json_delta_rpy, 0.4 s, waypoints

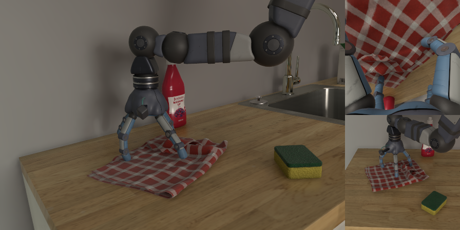R 292 -291 16, 4 -4 -100, 16 -99 5, 150, tips 0 -116 126, 62 0 147, 0 114 129, -87 1 146. Base. Camera 619 301 276, -55 -80 -26, -81 58 -7

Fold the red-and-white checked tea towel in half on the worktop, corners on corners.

{"arm": {"position": {"x": 0.5, "y": -0.4, "z": -2.5}, "rotation": {"roll": 1.3, "pitch": 0.9, "yaw": 0.1}, "thumb": {"thumb_x": 0.0, "thumb_y": 0.1, "thumb_z": 0.1}, "index": {"index_x": -1.7, "index_y": 0.0, "index_z": -0.4}, "middle": {"middle_x": 0.0, "middle_y": 0.7, "middle_z": -0.7}, "ring": {"ring_x": 0.9, "ring_y": -0.5, "ring_z": 0.4}}, "base": {"forward": -0.4, "left": 0.3, "turn_left": 0.0}}
